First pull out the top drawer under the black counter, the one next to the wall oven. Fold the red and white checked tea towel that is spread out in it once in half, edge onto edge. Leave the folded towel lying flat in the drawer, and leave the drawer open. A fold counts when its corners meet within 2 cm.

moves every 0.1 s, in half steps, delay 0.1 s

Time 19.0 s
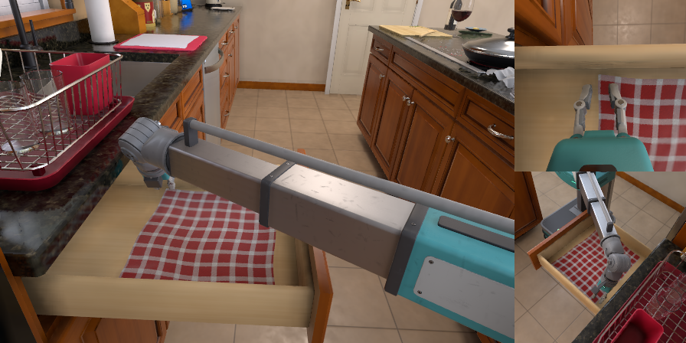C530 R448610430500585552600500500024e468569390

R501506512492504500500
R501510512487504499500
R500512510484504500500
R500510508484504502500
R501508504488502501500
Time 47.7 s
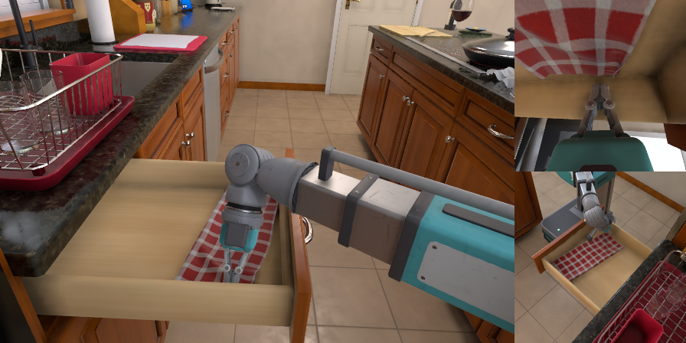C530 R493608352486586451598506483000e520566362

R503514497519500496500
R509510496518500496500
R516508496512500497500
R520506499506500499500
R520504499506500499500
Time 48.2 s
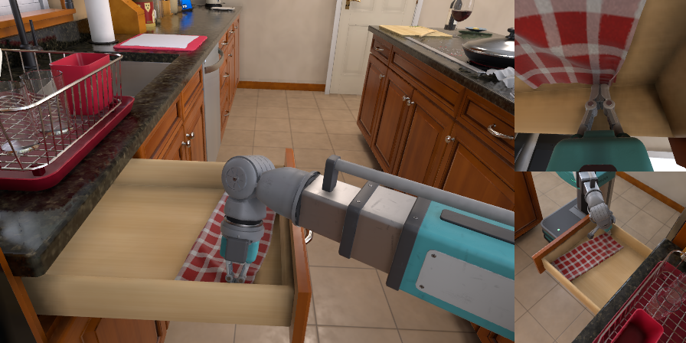C530 R496612351490593464599505484000e521567355

R518504498506500499500
R512504497505500497500
R506504501507500496500
R502504500508500498500
R502504500508500498500
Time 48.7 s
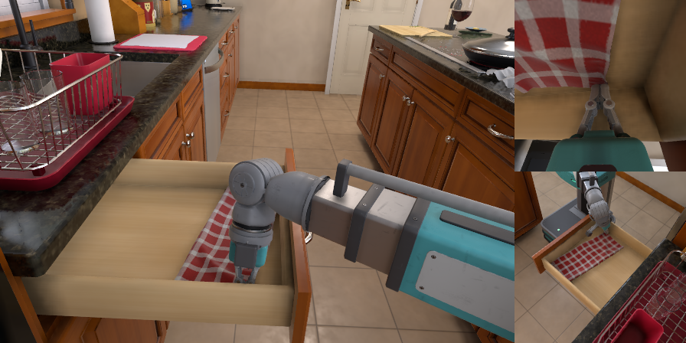C530 R499613351492595470599503484000e523567352

R502502500506500499500
R502502500506500499500
hold
hold
R500498500496500501500
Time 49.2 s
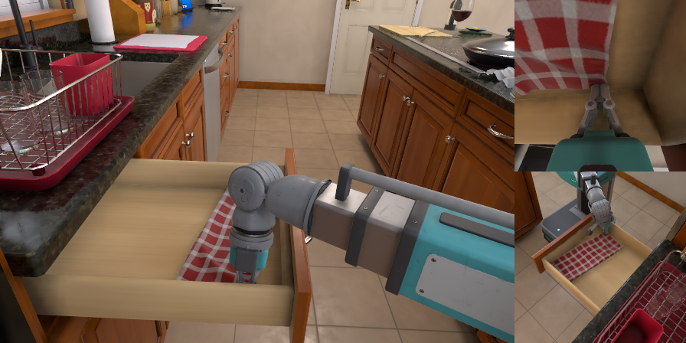C530 R499614351493596474599503484000e523567350

R500494500491500504500
R500492502487500507500
R501490504485500507500
R499488504484500510500
R498486502484502512500
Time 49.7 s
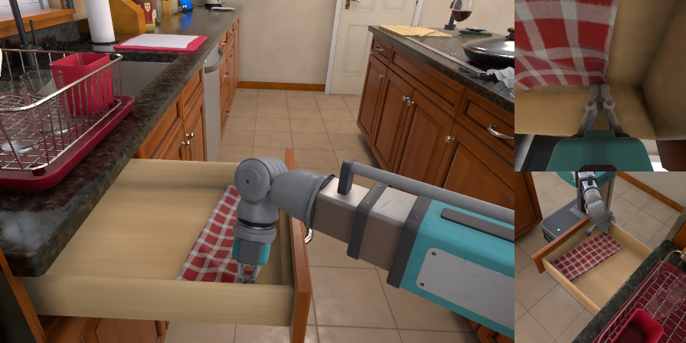C530 R499611351487592463598508483000e525567355

R499486504485504516500
R499484504488504521500
R499482504490504527500
R501478504493506530500
R501482504496506528500
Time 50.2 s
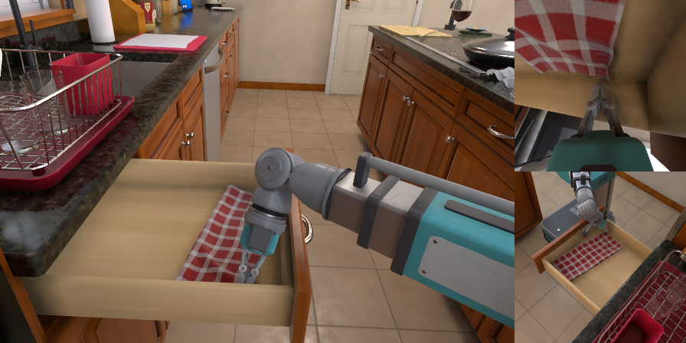C530 R499607353466582455594527478000e534567359

R498486502501504520500
hold
R500498500500502502500
R500498500
hold
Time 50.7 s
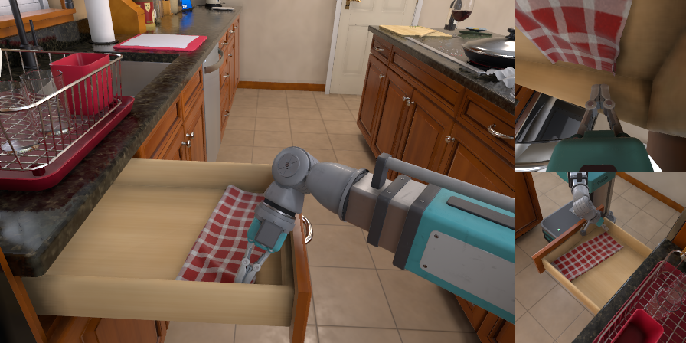C530 R499605353457579456590535476000e538567358

hold
hold
R488498511506504509510
R475496524515508519521
R463496535524512525500
R461496544532514525529
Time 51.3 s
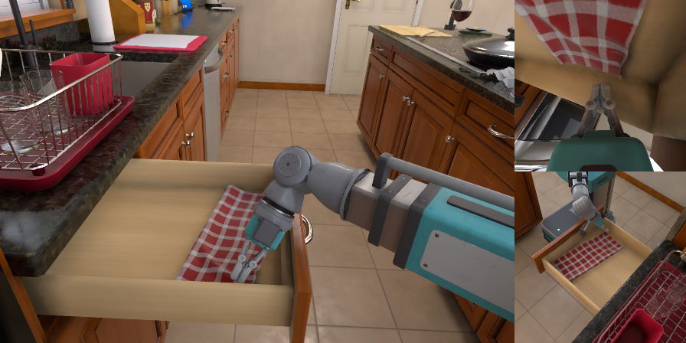C530 R495604356449578464586545475004e538567358

R472500549541516517500
R488504554545516506522
R499510558546516496500
R507514558544516486509
R510516553540516479500
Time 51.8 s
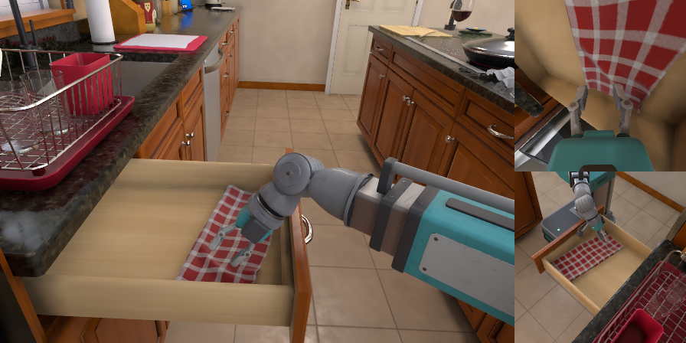C530 R490606371441581503580559485038e538566354

R510516545539514473504
R506514534534514468500
R503510522527512465500
R501508512520510469500
R499506506513508475500
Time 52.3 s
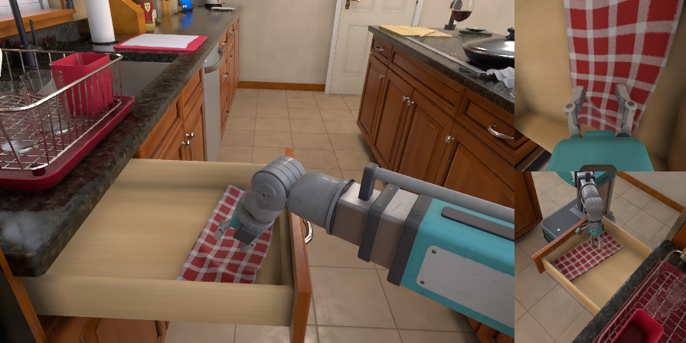C530 R492609381467588534592538490044e527566349

R498506502507506478500
R498504502505504478500
R498504500503504479500
R498504502499504478500
R498504502497504480500
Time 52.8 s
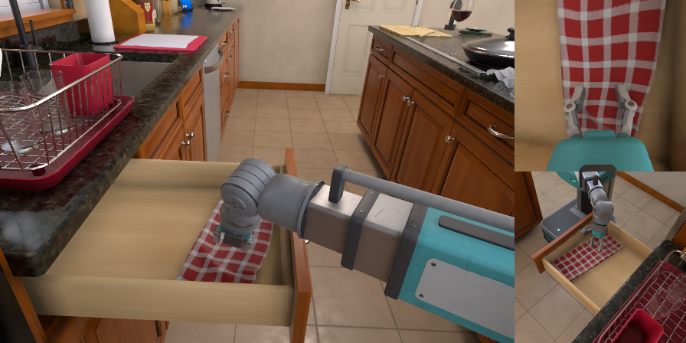C530 R492611381486590541597521488044e520567348

R498504502496504481500
R498506502492504483500
R498506502491504486500
R498506502490502490500
R498506502490500494500
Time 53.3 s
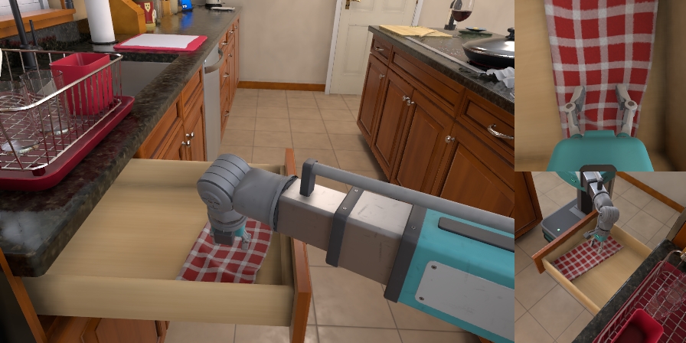C530 R491612382504594535599502483044e510566353

R500506502491500498500
R500504500492500500500
R500502502492500502500
R500502502492500502500
R500504502492500500500
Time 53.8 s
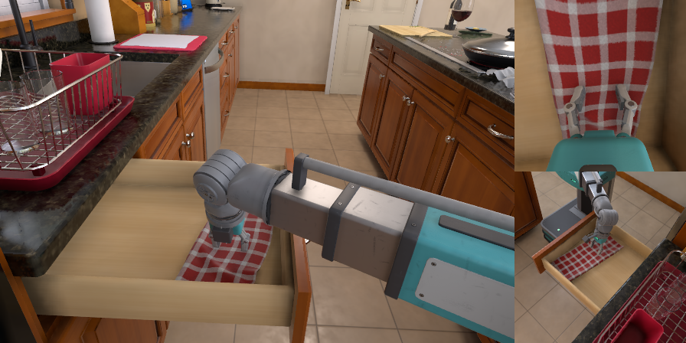C530 R491613382505596528599500483044e510566356

R500504500492500500500
R500502500494500501500
R500500500
R500500500498500500500
hold
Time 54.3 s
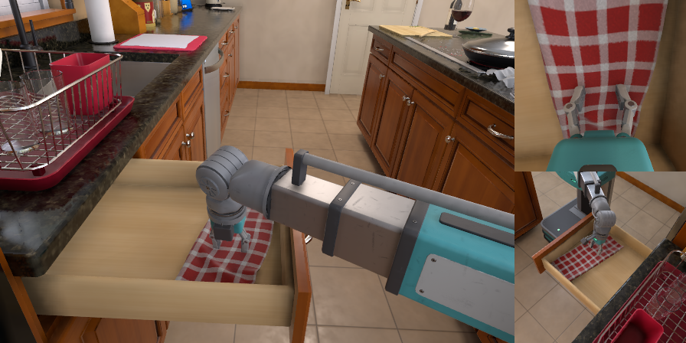C530 R491614383504597522599500483044e510567358

hold
R500500500496500501500
R500502502492500502500
R500502502492500502500
R500502502492500502500
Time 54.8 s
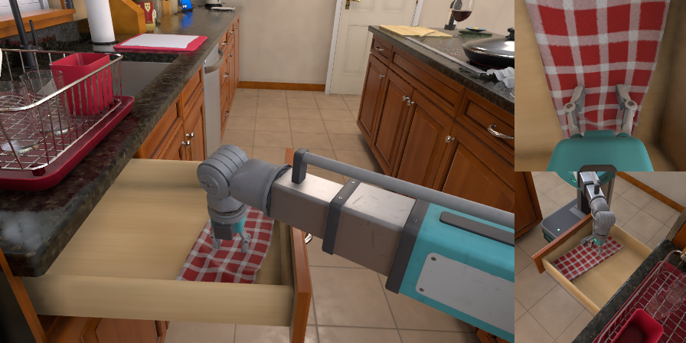C530 R491615383503598518599500483044e510567360

hold
R500502500498498498500
R500500498500494498497
R500500498500492500508
R502500498500490500500
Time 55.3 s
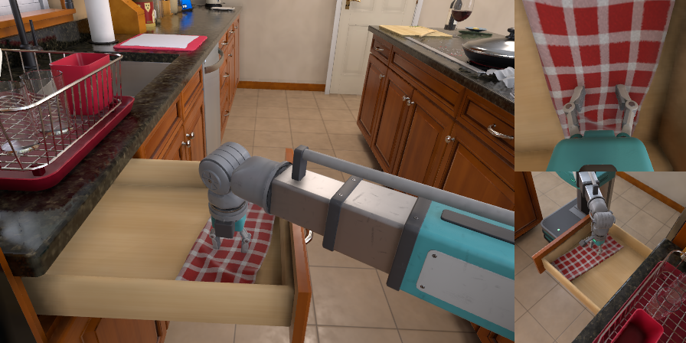C530 R491615383502599515599500485045e510567361

R499502496500490500490
R499500496500490500497
R499500496500490500500
hold
R500502498500496500500
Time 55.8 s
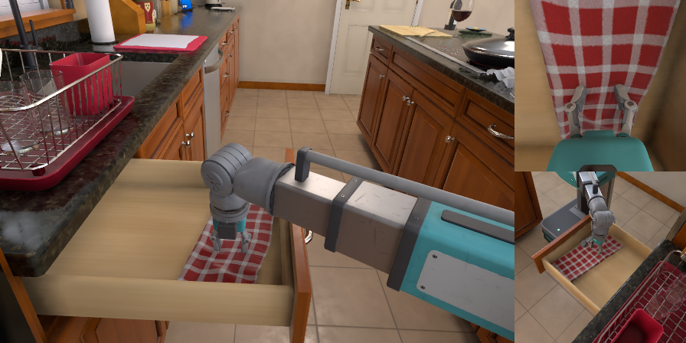C530 R491615382501599515600500494043e511567360

hold
hold
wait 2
R500500498504500499500
R500498498508500500500
R498498498
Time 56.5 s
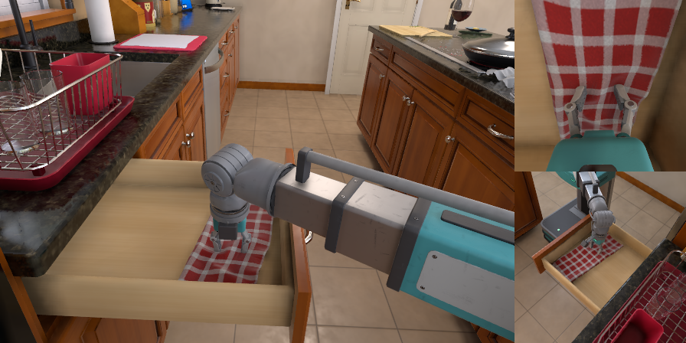C530 R492615382501599517600500495042e511567360

R496498499502500500500
R492500500
R488500501
R486500501
R482500502
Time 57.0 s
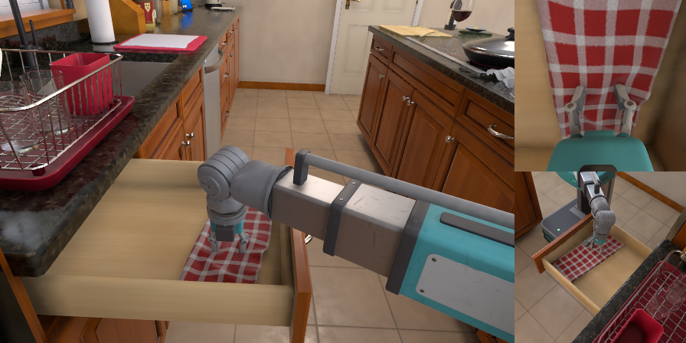C530 R490614381501598519600500495042e509567359

R482500504
R484500504
hold
hold
hold
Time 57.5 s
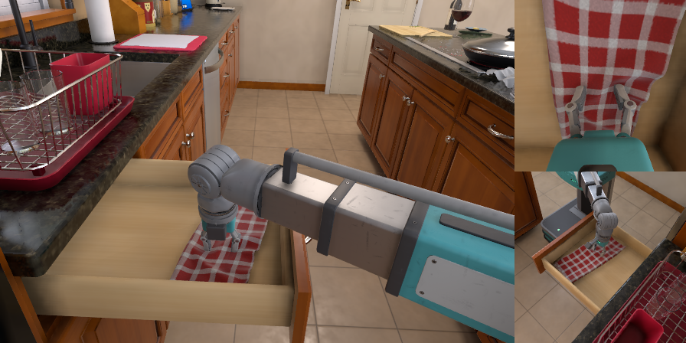C530 R487614382501598519600500495042e507567359

R498498500504500501500
R498498498506500501500
R498496498508500500500
R500496500510500500500
R500494500510500500500
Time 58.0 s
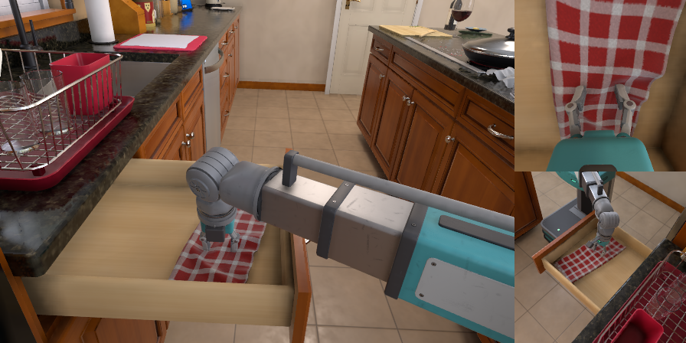C530 R486614382501597525600500496042e507567357

R500494498510500500503
R500494498510500500500
R502494498510500500500
R502492500512500499500
R500490502516500498493
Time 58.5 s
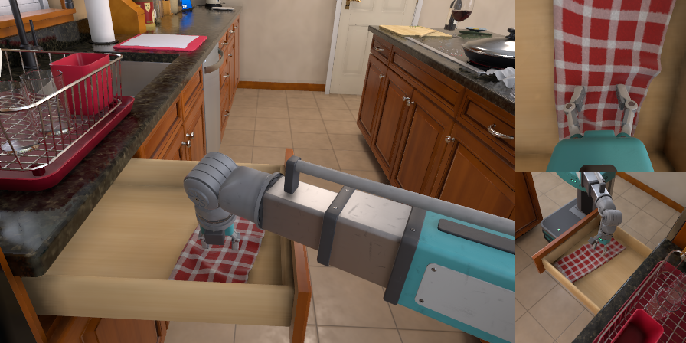C530 R486612382502594535600500496045e507567352

R505484511522500499500
R509478523529500500484
R515480540525502501500
R521486557516504500482
R527490572510504500500
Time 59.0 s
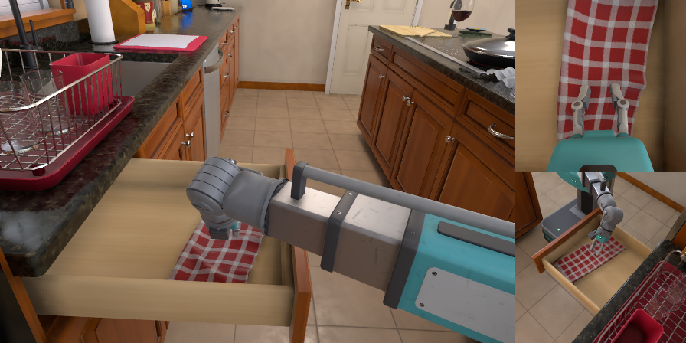C530 R489608388503585552600500494028e509567350

R529494582506504501482
R532498587502504502500
R533500591500504502489
R530504586496504501500
R526506578492504500500
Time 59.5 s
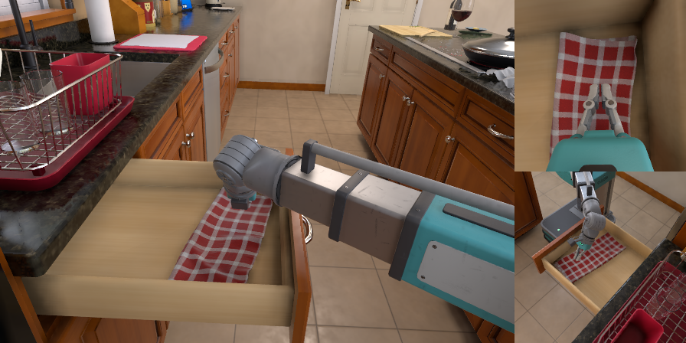C530 R498607411504584555600502491000e514567367

R520508559491504498500
R513506538491504498500
R506504517
R501500506498500500500
R500500500
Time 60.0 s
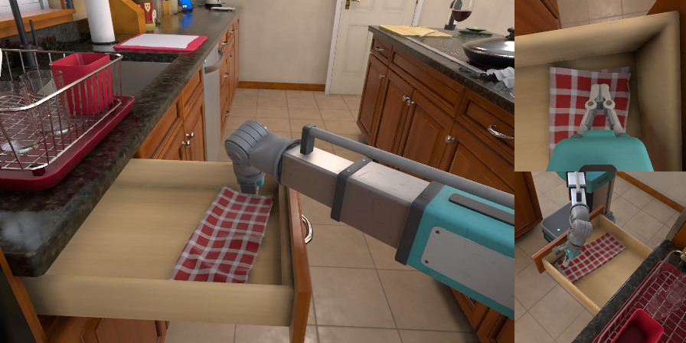C530 R501609423506587549599500488000e516567382

hold
hold
R492502500496500499500
R482506502492502500500
R475510506486502501500
R473512506482502502500
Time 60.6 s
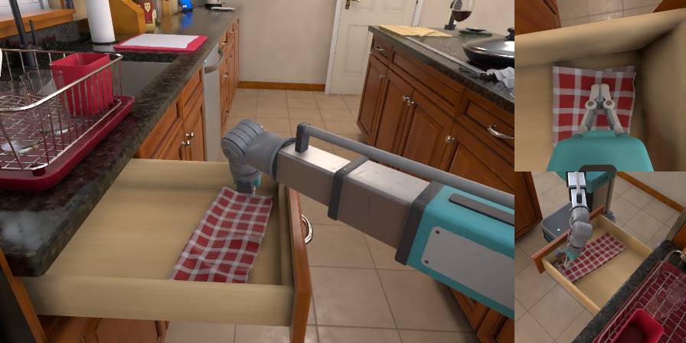C530 R498611423506590543599500487000e513567386

R481510504484502502500
R492508502486502503500
R498506500488500503500
R500504500490500502500
R500504500492500502500
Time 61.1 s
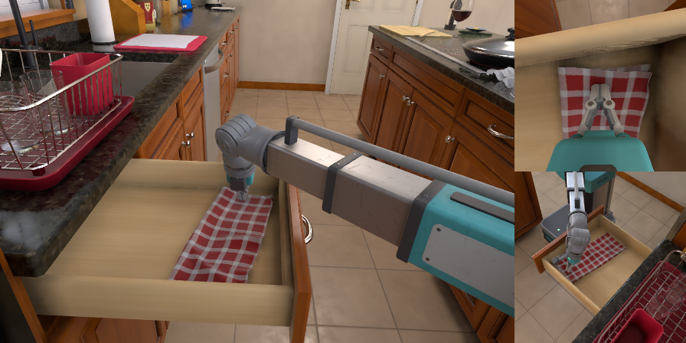C530 R495613424504595532599500486000e511566391

R500504502492500500500
R500504502492500500500
hold
R500500500498500500500
hold
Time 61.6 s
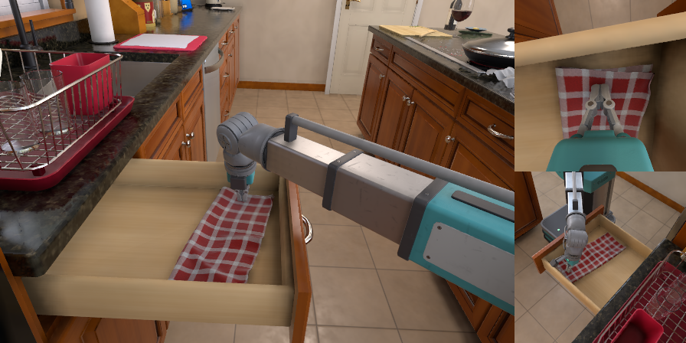C530 R495614424504596527599500486000e511567394

hold
hold
R502500500496500501500
R500502500494500501500
hold
R498500500
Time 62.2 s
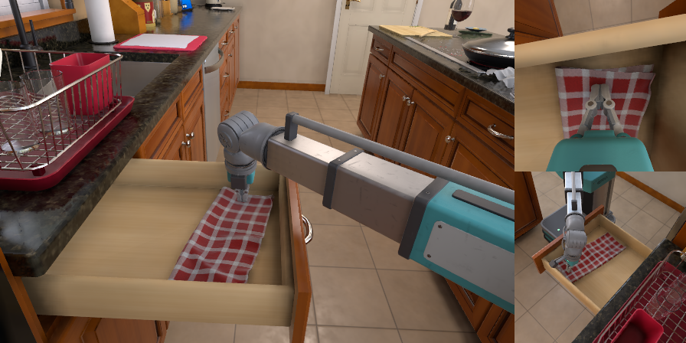C530 R495614424503597524599500486000e511567395

R494500501500496500500
R488500503500494500500
R484500504500494500500
R484500504500494500500
R486500503500494500500
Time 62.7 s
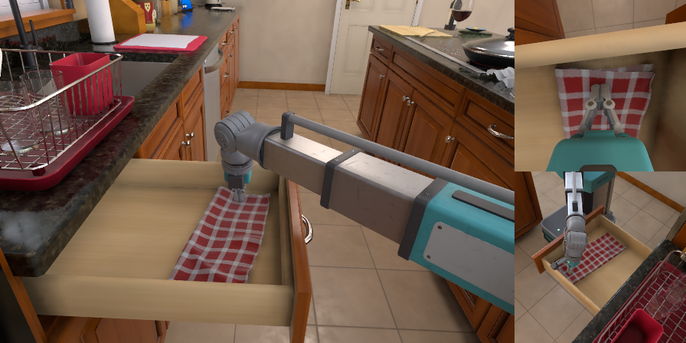C530 R493614425503597524600500491000e509567396

R487500505500494500500
hold
R496500501
R498498500502500502500
R498498500506500501500
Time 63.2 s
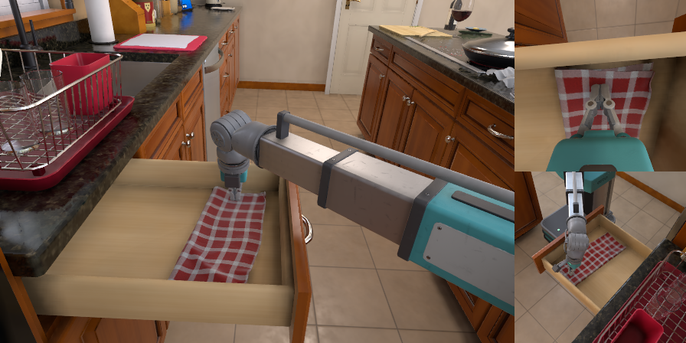C530 R491614426502597524600500493000e507566396

R500496500510500500500
R502494498512500499500
R502492498512500499500
R500492498512500499500
R502492500512500499500
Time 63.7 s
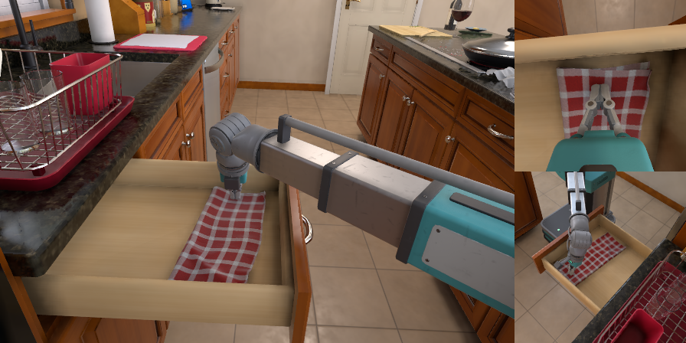C530 R491613425502594533600500493000e508567392

R506492499512500499500
R515492501510500500500
R523492503510502500500
R536494506
R540496505502502500500
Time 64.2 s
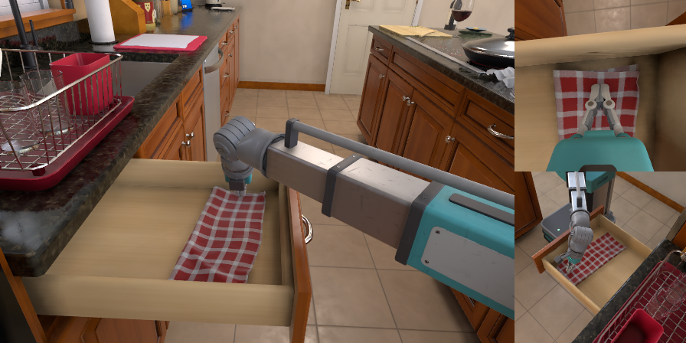C530 R495611426503590543600500492000e510567388

R536498506502502500500
R528498504
hold
hold
R500500500
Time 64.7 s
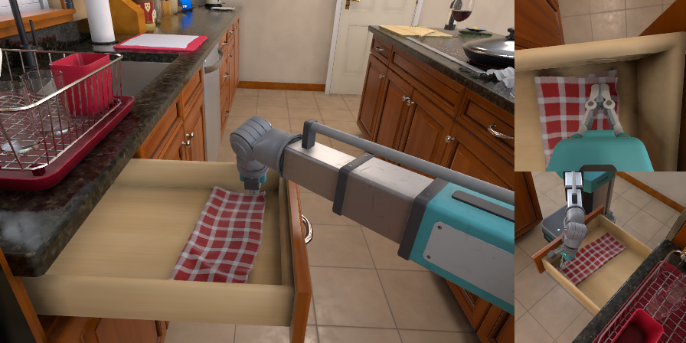C530 R502610427504590544600500492000e518567388

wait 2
R501500504498500498500
R504502507494500499500
R505506511492500500500
R507506511489500498500
R512506509491502496500
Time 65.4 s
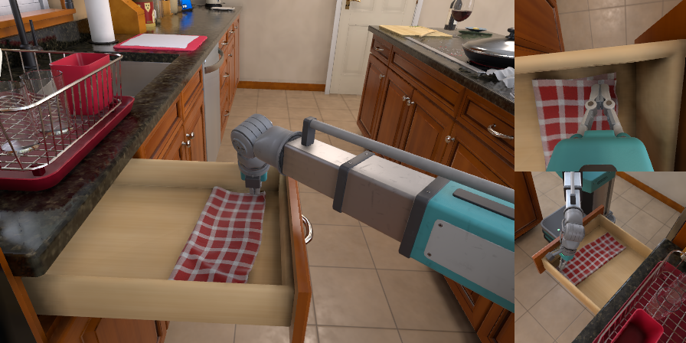C530 R503611428504592540600499492000e518567392

R520504508492502494500
R522504505490502494500
R517504504490502494500
R513504501493500495500
R506502501494500499500
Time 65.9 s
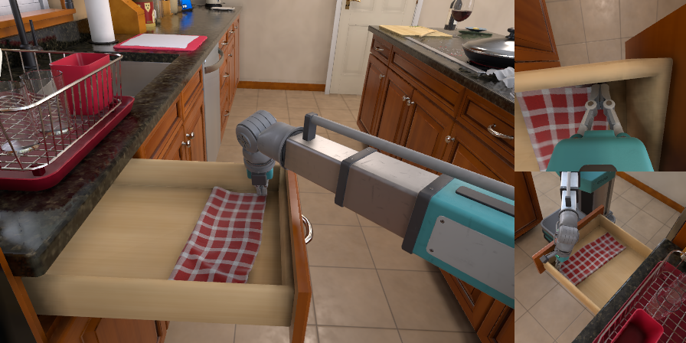C530 R507613430509594532599493490000e519567396

R504504501492502500500
R502504502492500500500
R502502502492500502500
R502502500492500502500
R502502500
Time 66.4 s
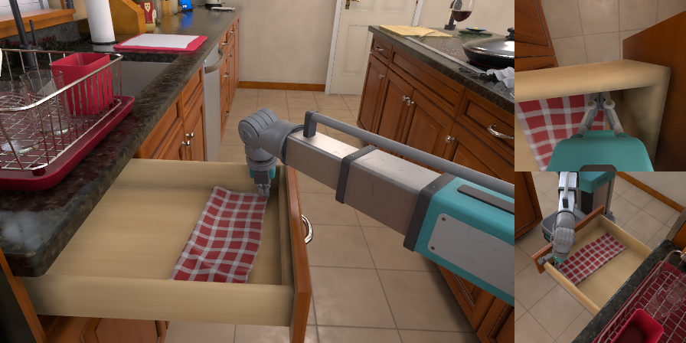C530 R509613430509596525599493491000e520566399

R500502500498500500500
hold
hold
R500502500498500500500
hold
hold
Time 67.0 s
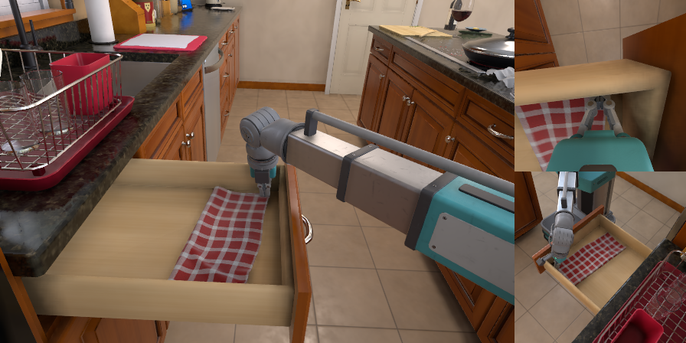C530 R509614430509597522599493491000e521566401

hold
R500498500505500497500
R500496498513500495500
R500492498518500496500
R497488497518500498500
R495486495518500500500
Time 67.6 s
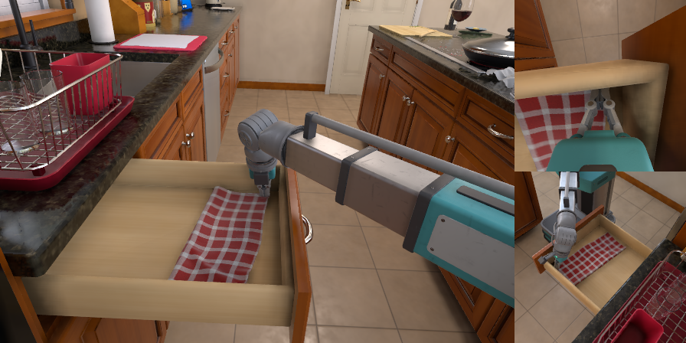C530 R509613430511594531599492490000e520567395

R492486494518498500500
R485486489521498503500
R476484485524498505500
R474484483522496507500
R476486487516496509500
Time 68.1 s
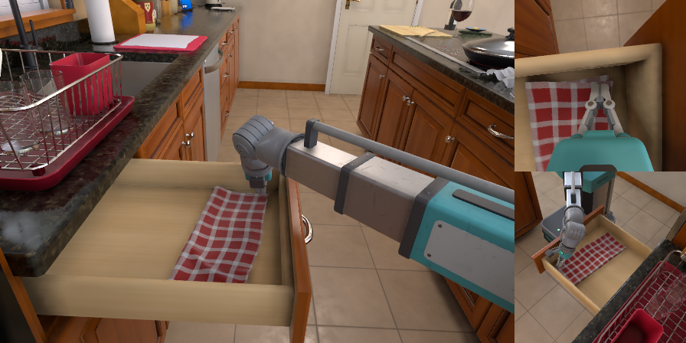C530 R504609427508587549599496490000e518567385

R488490492510498506500
hold
hold
hold
R497498497502500502510
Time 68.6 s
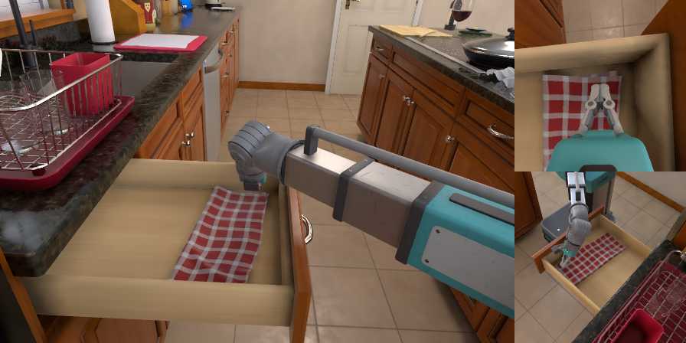C530 R502607426505584555600500492000e518567382

R492494494505500503527
R488492492508498506500
R486488491510496508540
R485488487510496510500
R484488485511496512535
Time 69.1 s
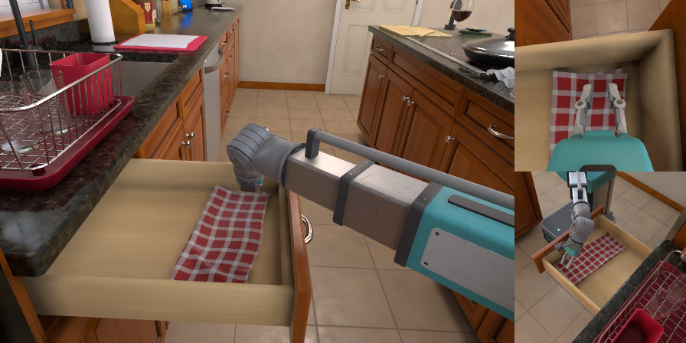C530 R499605424500580560600505494026e518567379

R485490489509498510500
R490492494508498506500
R495496497
hold
hold
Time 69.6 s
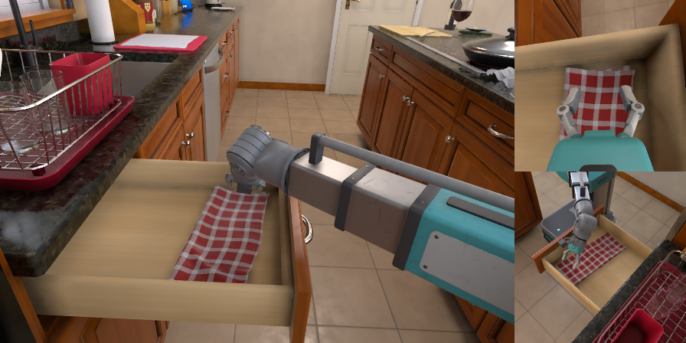C530 R497603422493576565599512496056e518566374

hold
R500498500
R500490500e500490500
R500476500e500476502
R500462500e500464502
R500454500e502458500
R500446500e501456496
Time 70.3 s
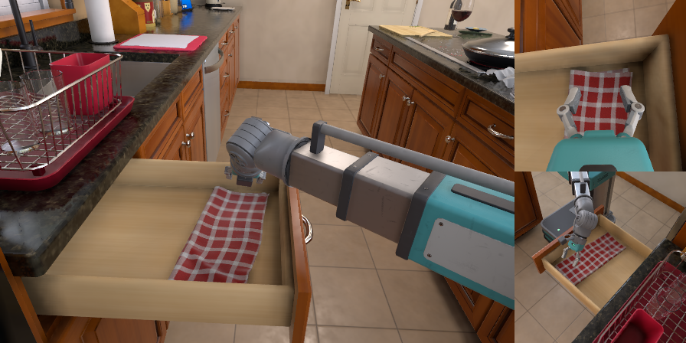C530 R497596422493576565599512496056e518559374

R500444500e503456495
R500444500e502456498
R500448500e502456500
R500448500e502458500
R500448500e502456500
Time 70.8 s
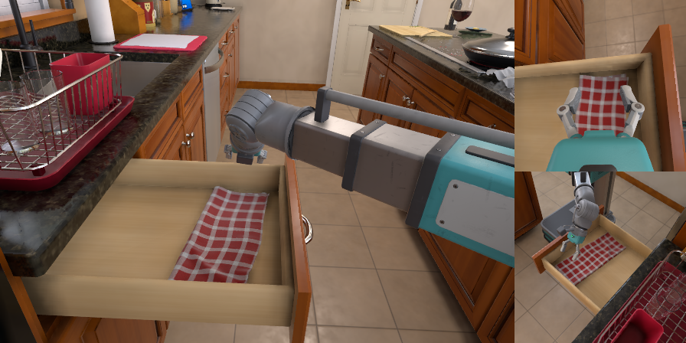C530 R497583422493575566599512496056e518547373

R500446500e502458500
R500450500e502458500
R500448500e502456500
R500448500e502456500
R500448500e502456500
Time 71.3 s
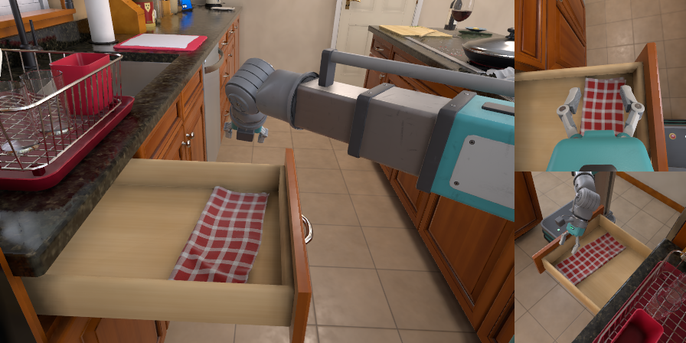C530 R497571422493575566599512496056e518534373

R500448500e502456500
R500454500e500456502
R500466500e501462506
R500480500e501478504
hold
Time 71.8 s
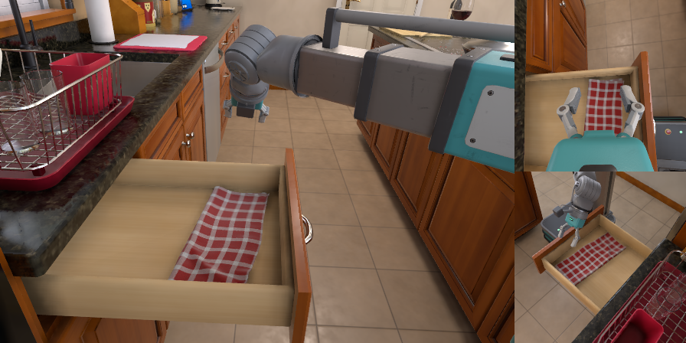C530 R497561422493576565599512496056e518525374

hold
hold
hold
hold
hold
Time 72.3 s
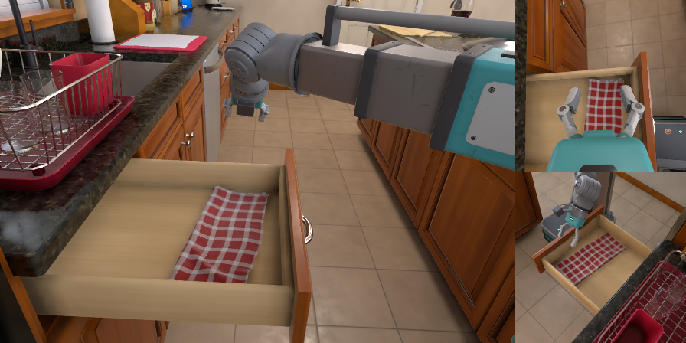C530 R497561422493576565599512496056e518524374

hold
hold
hold
hold
hold
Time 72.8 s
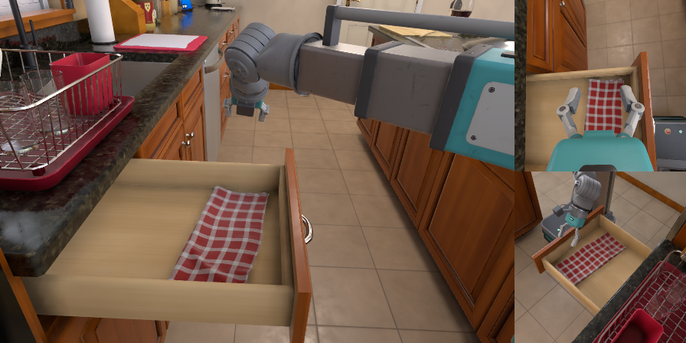C530 R497561422493576565599512496056e518524374

done
